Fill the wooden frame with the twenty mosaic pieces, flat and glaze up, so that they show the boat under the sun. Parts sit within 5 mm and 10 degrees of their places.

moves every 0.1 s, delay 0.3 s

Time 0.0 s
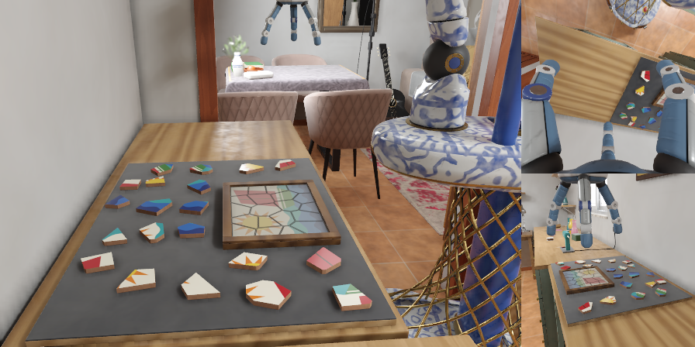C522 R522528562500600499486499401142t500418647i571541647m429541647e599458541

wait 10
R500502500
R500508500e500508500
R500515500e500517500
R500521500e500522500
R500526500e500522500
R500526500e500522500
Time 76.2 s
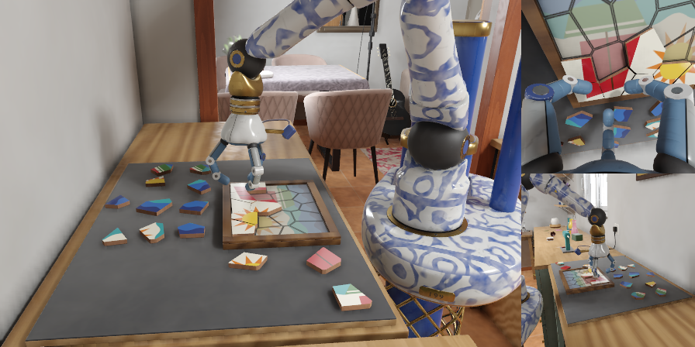C522 R491592451496600491445490417051t500467634i529516635m471517635e561491433

R505500438502506498500
R505501439502506498500
R505504442502506498500e506514468
R504506451502505499500
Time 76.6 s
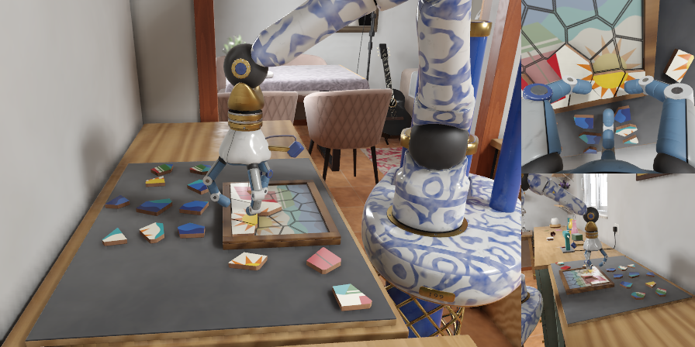C522 R493592425499600496437496423051t500466635i529517635m471517635e566493422

R503507462501503499500
R501505477500502499500
R501504488
hold
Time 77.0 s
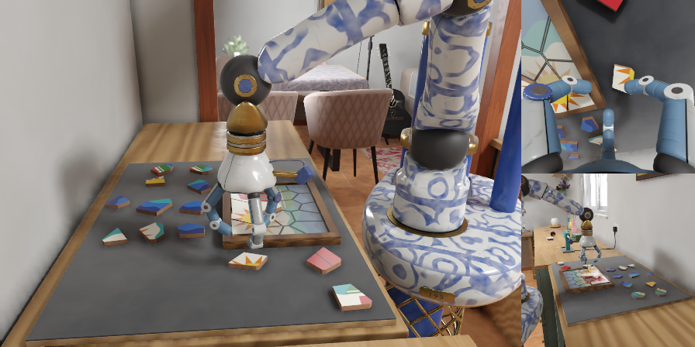C522 R495594404501600500431500427051t500466635i529517635m471517635e568499410

R500501500
hold
hold
hold
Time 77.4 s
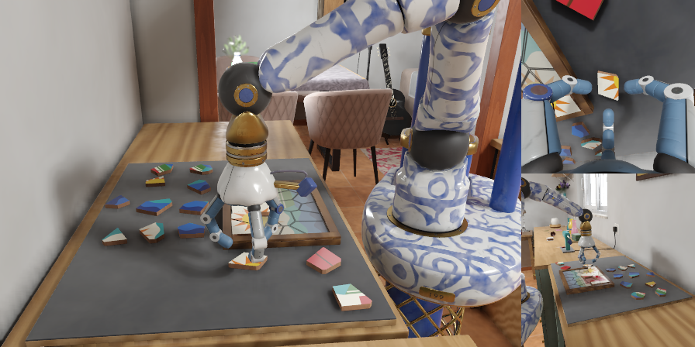C522 R495595400501600500431500428051t500466635i529517635m471517635e568500409

R500501500t500502499m500499500
R500503500t500503499i497498499m503497499
R500504500t500502498i499499497m502499497
R500504500t500501500i499500499m501499499
R500504500t500502499i497498499m503498499
R500505500t500500499i499500500m501500500
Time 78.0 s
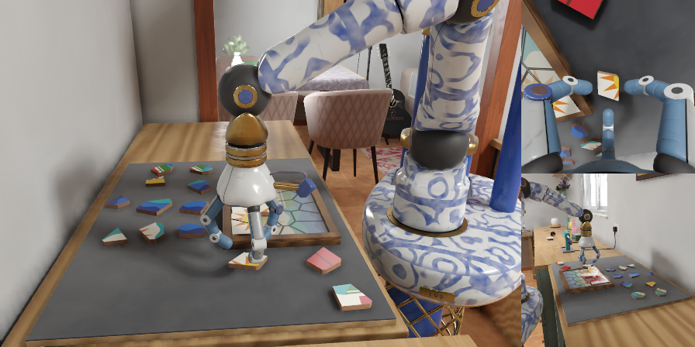C522 R495596400501600499431500428050t500468634i529516635m471516635e568500409

R500505500t500499501i499499499m503499499
R500505501t500499500i500500499m500501499
R500504501t500501500m499500500
R500504500t500501499
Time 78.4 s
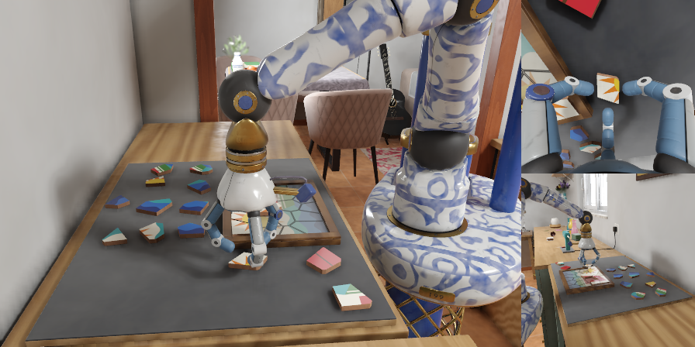C522 R495598400501600499431500428044t500470632i526515633m474515633e567501408

R500505500
R500505500
R500504500
hold
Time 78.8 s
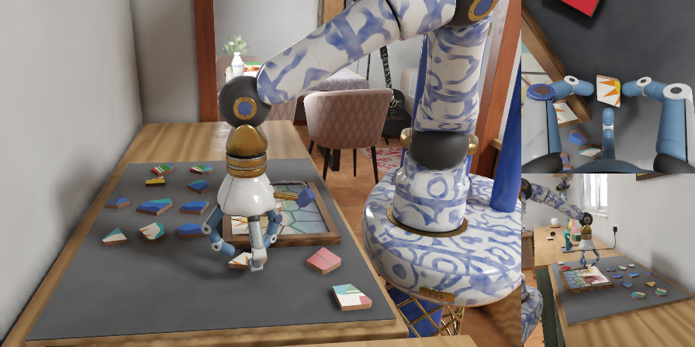C522 R495600400501600499431500428044t500469633i526515632m474515633e566501407

hold
hold
Rt500503500i496498500m505498500
hold
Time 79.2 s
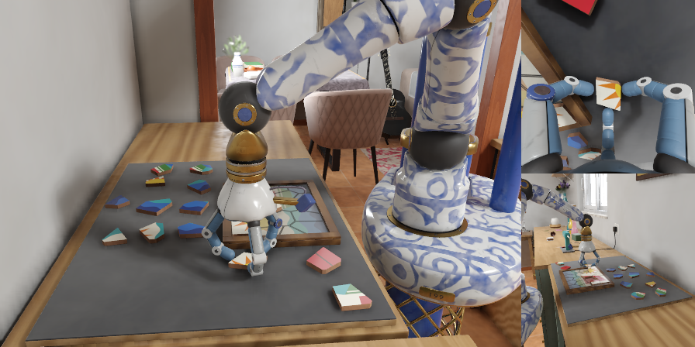C522 R495602400501600499431500428044t500469633i526515632m474515633e566502407

Rt500503500i496498500m505497500
Rt500505500i496498500m505497500
Ri501500500m500500499
Rt500501499i498499499m502499498
Rt500502498i495497497m505497497
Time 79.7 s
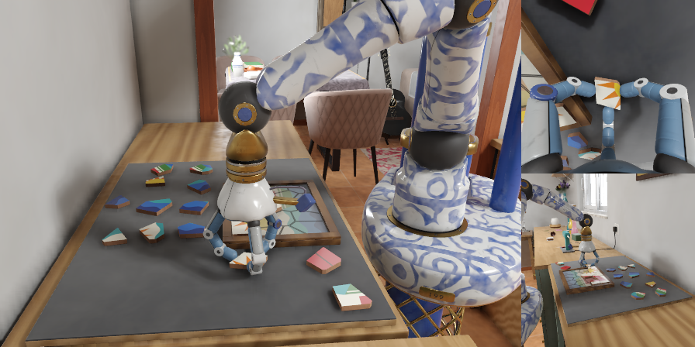C522 R495602400501600499431500428036t500473633i523513633m478513633e566502407

Rt500503498i492495496m506496497
R500497500t500503498i494496497m505497498
R500492500m504498498
R500486500500502500500
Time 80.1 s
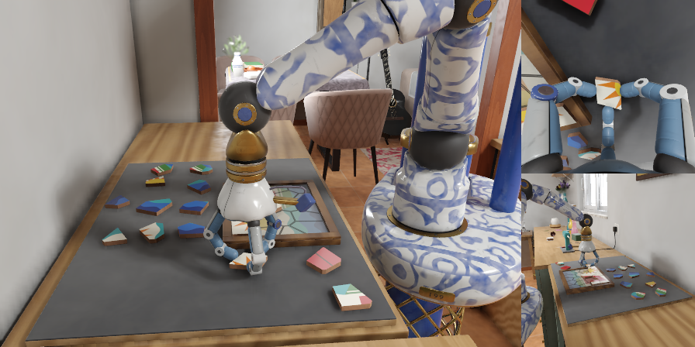C522 R495602400501600499431500428035t500473632i523513633m479512632e566502407

R500481501500504500500
R501482503500512500500e508497501
R503488507500524500500e509500497
R504495509500535500500e508502493
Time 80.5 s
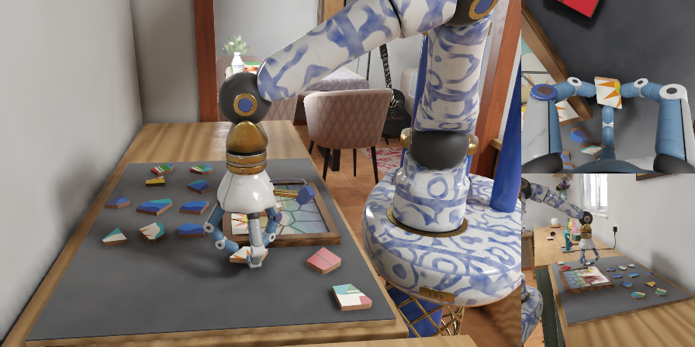C522 R495597400501600499429500429035t500473632i522513633m480511632e567501408

R505498512500544500500t500504498i493495496m505499498e508504491
R506500513500549500500t500505498i493494496m506498498e509506488
R506500513500550500500m506498497e509509486
R505499513500550500500e508510485
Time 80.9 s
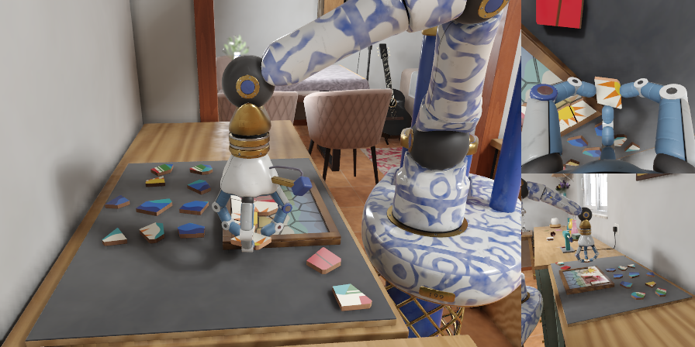C522 R496593404501600499407500462035t500473632i522513633m480511632e571500408

R506500514500551500500t500505497i492494495e507512484
R506500514500550500500e507513483
R506500513500550500500e505515482
R505500513501551500500e504517481
